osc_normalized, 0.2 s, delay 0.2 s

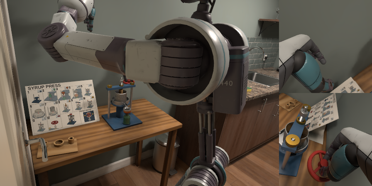R 672 -406 259, 1 -1 -100, 59 80 -1, 8, tips 20 38 153, 23 78 155, 9 56 78. L 780 -121 625, 0 -1 -100, -86 51 0, 31, tips 22 -22 153, 22 -94 155, 8 -54 93. Base. Camera -184 685 705, 52 -77 -37, -80 -59 8

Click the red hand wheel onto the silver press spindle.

[-0.062, 0.184, 0.221, 0.000, 0.000, 0.000, 1.00, 0.000, 0.000, 0.000, 0.000, 0.000, 0.000, 0.000, 0.000, 0.000, 0.000, 0.000, 0.000, 0.000, 0.000, 0.000, 0.48, 0.000, 0.000, 0.000, 0.000, 0.000, 0.000, 0.000, 0.000, 0.000, 0.000, 0.000, 0.000]
